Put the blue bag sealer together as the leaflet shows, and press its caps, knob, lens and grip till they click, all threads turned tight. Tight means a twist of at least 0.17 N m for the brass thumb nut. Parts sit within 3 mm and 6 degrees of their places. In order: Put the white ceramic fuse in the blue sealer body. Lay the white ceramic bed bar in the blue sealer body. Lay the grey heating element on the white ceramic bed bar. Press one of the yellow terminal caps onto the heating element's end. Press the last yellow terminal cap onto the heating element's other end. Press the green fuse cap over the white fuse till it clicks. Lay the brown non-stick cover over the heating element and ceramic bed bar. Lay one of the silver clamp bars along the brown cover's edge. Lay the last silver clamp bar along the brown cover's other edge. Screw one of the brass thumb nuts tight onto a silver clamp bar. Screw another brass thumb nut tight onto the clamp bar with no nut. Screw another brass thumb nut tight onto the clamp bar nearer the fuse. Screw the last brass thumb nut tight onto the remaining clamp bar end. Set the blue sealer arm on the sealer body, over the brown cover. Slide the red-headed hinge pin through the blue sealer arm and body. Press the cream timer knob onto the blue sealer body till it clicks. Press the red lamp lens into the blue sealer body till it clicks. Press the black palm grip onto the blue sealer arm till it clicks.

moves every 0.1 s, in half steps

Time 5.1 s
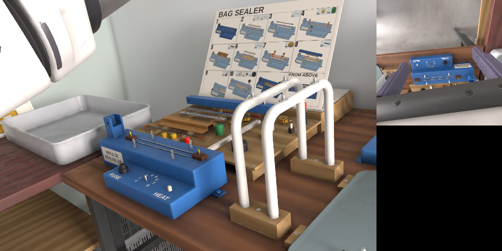C520 R426514391500600500421500561110e508483364

hold
R500494500
R500482500e500482500
R500468500e500468500
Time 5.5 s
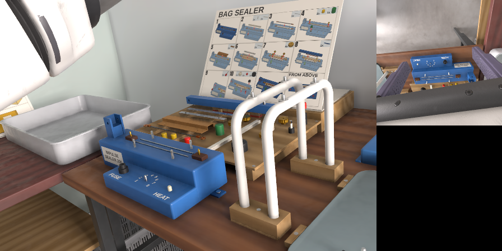C520 R426511391500600500421500561110e508481364

R500466500e500464500
R500478500e500476500
R500490500
hold
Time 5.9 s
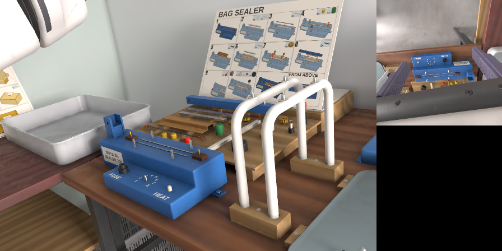C520 R426507391500600500421500561110e508476364

hold
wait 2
B501501500
B503505500
B506512500
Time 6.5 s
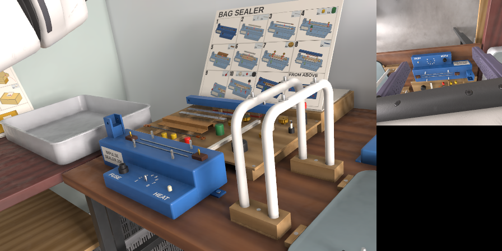C520 R425507391500600500421500561110e507476365

B510519500
B514526500
B517531500
B519535500
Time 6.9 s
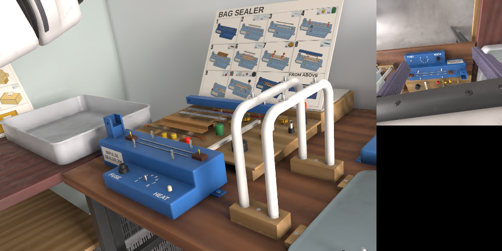C520 R421507402500600500421500561110e503476375

B521539500
B522541500
B522541500
B521540500
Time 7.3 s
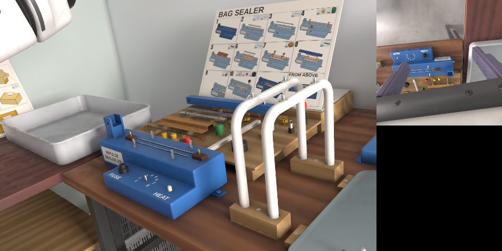C520 R414507417500600500421500561110e495476393

B521539500
B519536500
B517532500
B514526500
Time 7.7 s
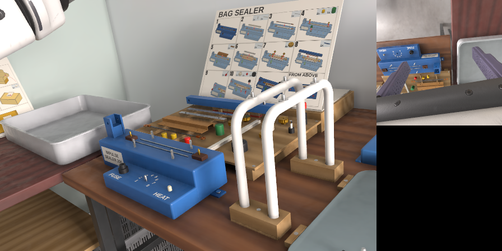C520 R405507435500600500421500561110e487476409

B511520500
B507513500
B503506500
hold
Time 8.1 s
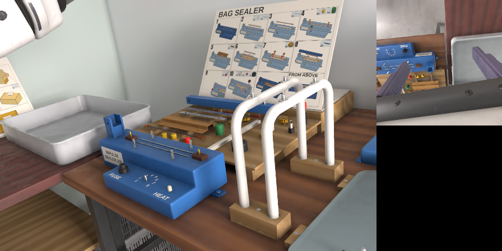C520 R402507442500600500421500561110e485476415

hold
hold
hold
R514506500500504500460
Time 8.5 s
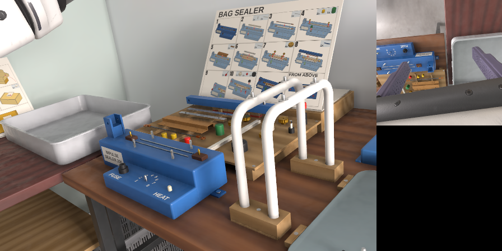C520 R403507441500600500421500561110e485476415

R534512500500510500460e528488467
R564524501500520500460e552484440
R587532502500528500500e563502431
R599536503500530500460
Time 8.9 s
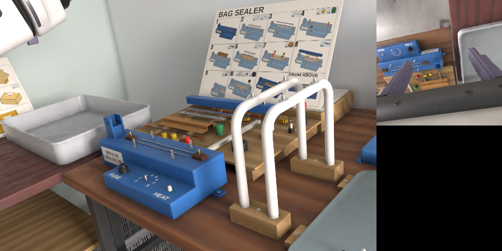C520 R415512441500600500430500571090e494475405

R603538502500532500460
R605538502500532500460
R605538500500532500464e546500410
R605540500500532498500e540490407
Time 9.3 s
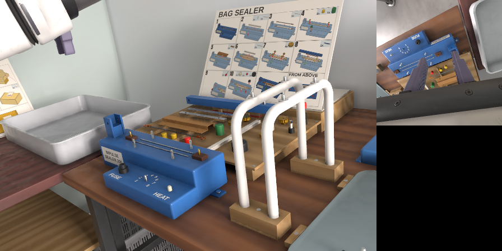C520 R434519442499600500446500584043e506480388

R605538500500532498500
R605538502500532500500
R605540504500534500500
R605540502500534498500
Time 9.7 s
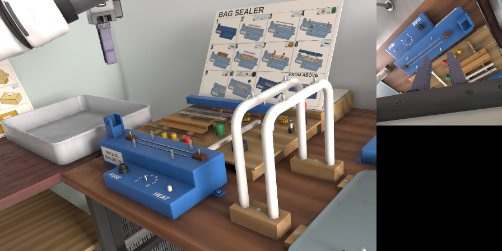C520 R459528443499600500470500595028e513483372

R603538502500532498500
R603538502502532500500
R605538502502532500500
R605538502500532498500
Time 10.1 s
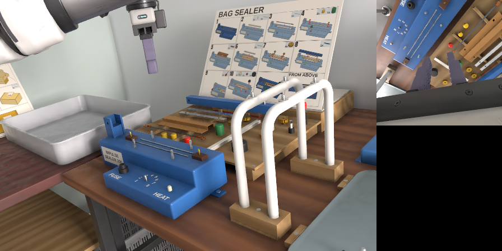C520 R480537443499600500494500600028e516489361

R603538502500532498500
R603540502500532498500
R605540502500532500500
R605538502500532500500
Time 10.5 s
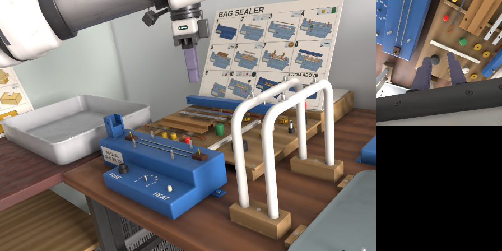C520 R502545444499600500517500599028e517493355

R605538502502534498500
R605538502502532498500
R603540502500532498500
R603540502500532498500
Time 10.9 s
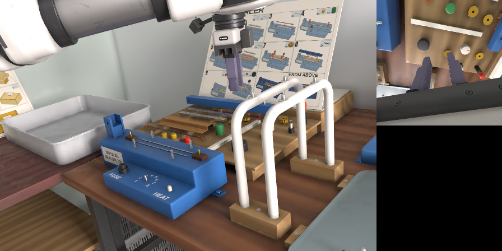C520 R522552444499600500537500593028e518497354

R601542505502532498500
R599546503502530498500
R591552502500528498500
R575552504500524498500
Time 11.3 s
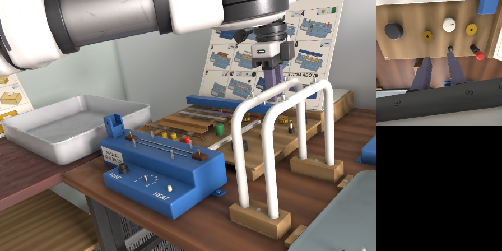C520 R545563444500600500560500580028e518502358

R553550504502516500500
R528538503502508498500
R510526503
R500514502
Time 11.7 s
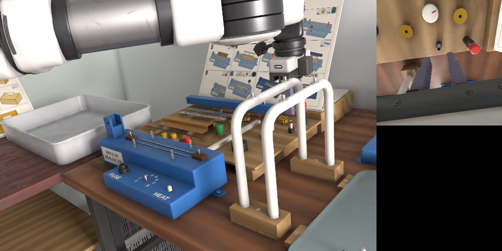C520 R553571445500600500566500575028e518507362

R500504502500500500500
hold
hold
R494506505
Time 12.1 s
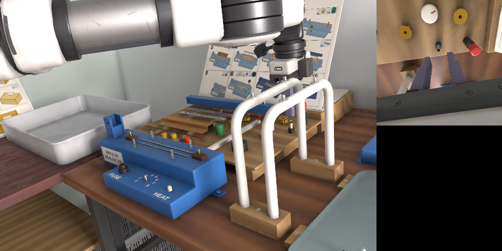C520 R553572445500600500566500575028e518507362

R493516509500502502500
R493526509
R496530504
R496526502
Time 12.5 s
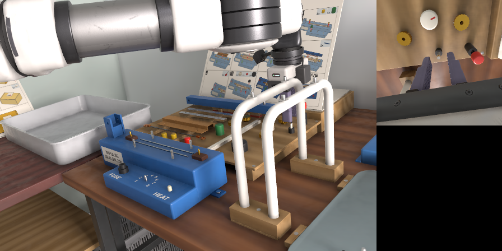C520 R551577447499600500567500575028e517509363

R498518500
R500510500
hold
hold
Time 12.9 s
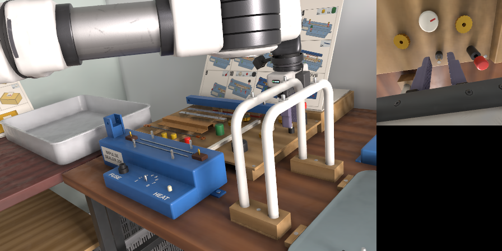C520 R551579447499600500567500575028e517511364

hold
R500500500502500500472
hold
hold
hold
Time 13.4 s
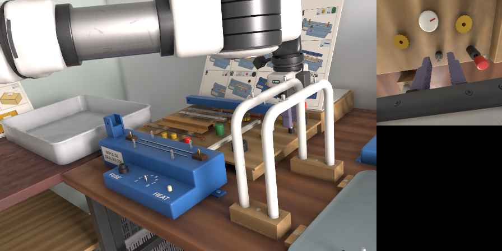C520 R551579447499600501567500575026e517511363

hold
hold
hold
hold
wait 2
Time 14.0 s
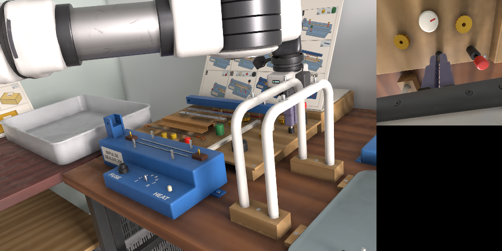C520 R551579447499600501567500575004e517511363

R500482500
R496464498
R469448493
R438444487
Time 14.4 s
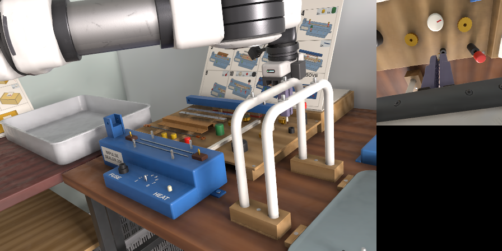C520 R549573446500600501567499575004e518507361

R411456480
R395474476e503490453
R388488474
R386494475
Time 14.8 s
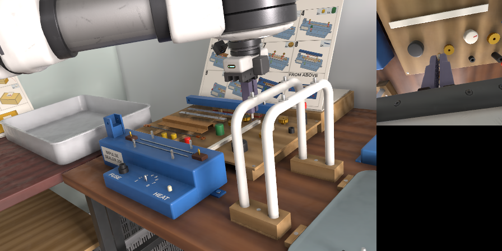C520 R526566441501600501566499575004e518504351

R386498475
R386500475
R386500475
R386500475
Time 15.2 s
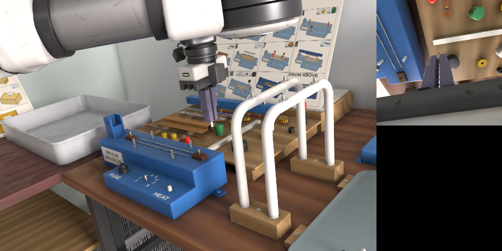C520 R502566435501600501566499575004e518503346

R386500475
R386500475498500504500e501508508
R386502475
R386504475
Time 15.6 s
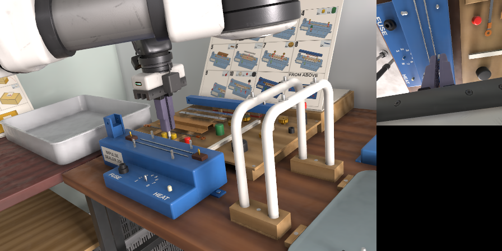C520 R482566430500600500567500575004e518503348

R388506474
R393508476
R407516480
R428524484
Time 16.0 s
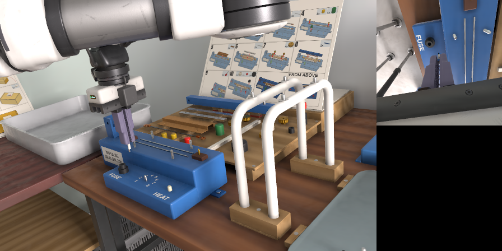C520 R458569425500600500567500575004e518504356

R459526491
R481522496
R496514498
hold
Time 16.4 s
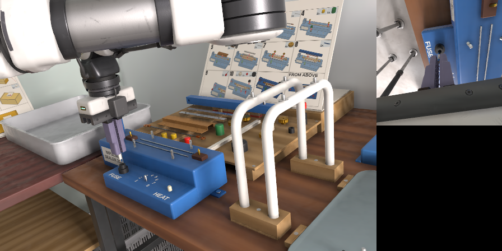C520 R454573424500600500567500575004e518506360

hold
hold
R500506504
R498512504
R498514504
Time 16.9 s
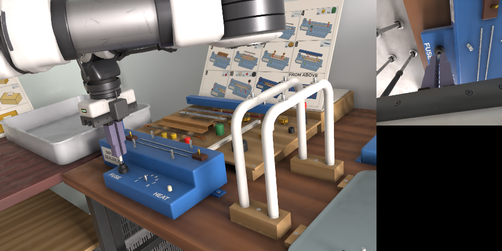C520 R454574425499600500567500575004e518507361

R500512502
hold
hold
hold
R500508500
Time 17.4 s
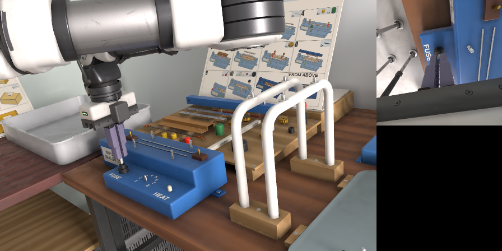C520 R454575425499600500567500575004e518508361

R500516500
R500518500
R500514500
R500510500
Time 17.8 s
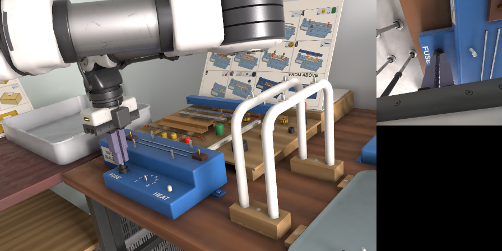C520 R454579425500600500567500575004e518509361

R500504500
hold
hold
R500500500500500500510
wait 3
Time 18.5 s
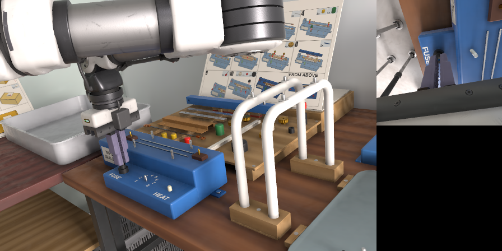C520 R454579425500600500567500575013e518510361

hold
hold
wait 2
R500484500
R504466502500498500500
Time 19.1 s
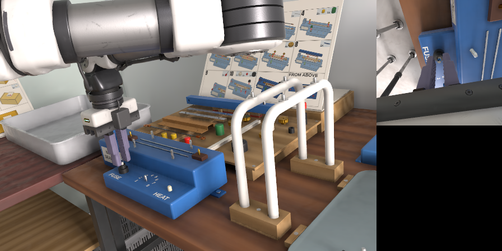C520 R454579425500600500567500575014e518509361

R525448511500482500500e502476486
R553442524500464500520e503470477
R578452533500450498500
R593468540500440498500
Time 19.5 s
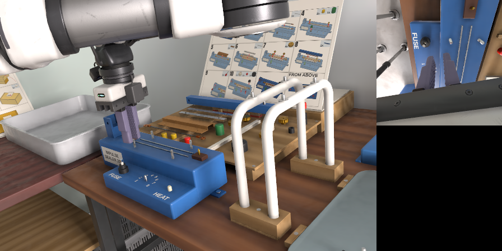C520 R464567429500600500548500588023e518503357

R599482543500434500500e500492482
R602492545500432500500e501500488
R604496545500430500500e500502498
R604498545502430498500e499502508
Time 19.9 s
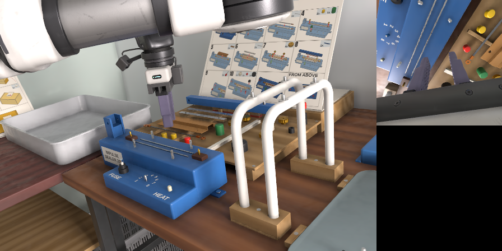C520 R485564438499600500501500600034e518502354

R602504545502432498500
R602508545500432498500
R601512543500432498500
R595520542500436498500
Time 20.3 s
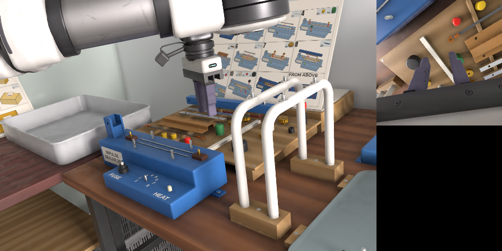C520 R506565448499600500454500589034e518503358

R578530533502448498500
R555536526502460498500
R532534515500478498500
R511526507500492498500
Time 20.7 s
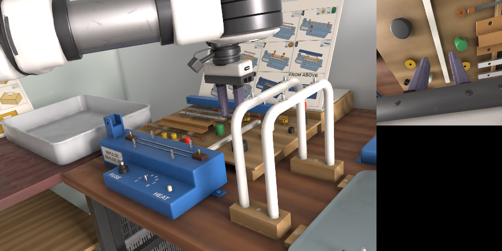C520 R519571453499600500431500572034e517506363

R502514502
R500506500
R500502498500500500500
hold
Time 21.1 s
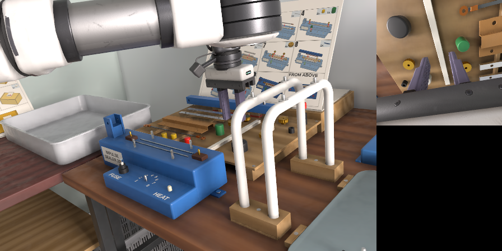C520 R519574453500600500430500571034e517507363

R500502500
R500512500
R500524500
R500534500
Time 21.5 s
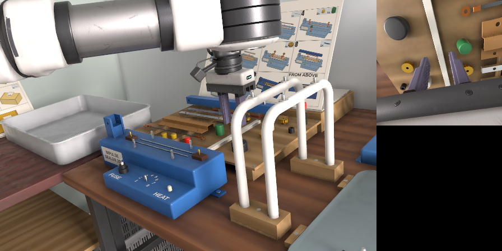C520 R519576453500600500430500571034e517508363

R498538500
R498532500
R500522500
R502510500
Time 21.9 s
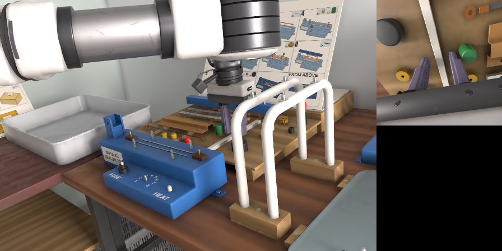C520 R519583453500600500430500571034e517512364

hold
R500500500
hold
R500500500500500500472
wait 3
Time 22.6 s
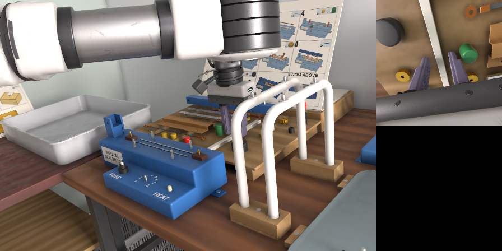C520 R519583453500600500430500571026e517512364

hold
hold
hold
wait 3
R500484500
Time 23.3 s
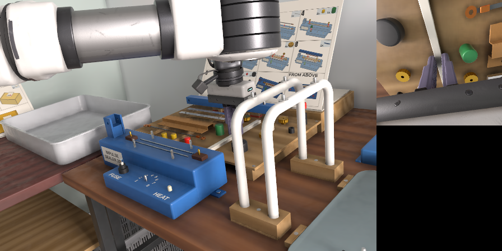C520 R519583453500600500430500571011e517512364

R496464498500504500500
R481436490500520500500
R461424478500540500500
R442434468500560502500e504474467
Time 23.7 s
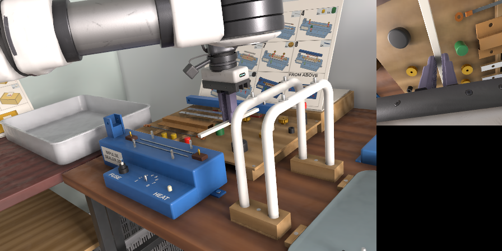C520 R515572451500600500441500581011e518506361

R429458462500574502500
R423478458500580502500
R421488459498580500500
R423496458498580502500
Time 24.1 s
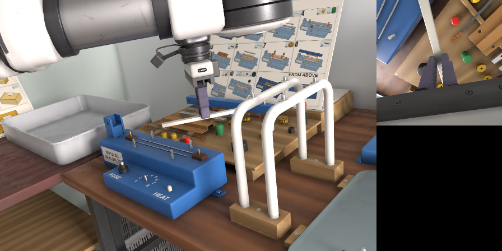C520 R500565443500600500492500600011e518503354

R423500458500582502500
R423504458500582502500
R425508458500578500500e500506486
R435512463500568500500e501514490
